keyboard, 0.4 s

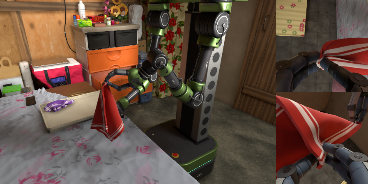R -161 506 839, -9 -64 -76, 8 -77 64, 0, tips 0 -7 147, 12 9 148, -12 8 149. L -130 307 785, -99 13 -7, 13 99 1, 0, tips 0 5 144, 12 -12 147, -12 -12 147. Base. Camera 1192, 0 41 91, 100 0 0

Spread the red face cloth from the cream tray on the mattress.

R> thumb 0 6 -4 index 0 -4 -3 middle 0 -4 -3
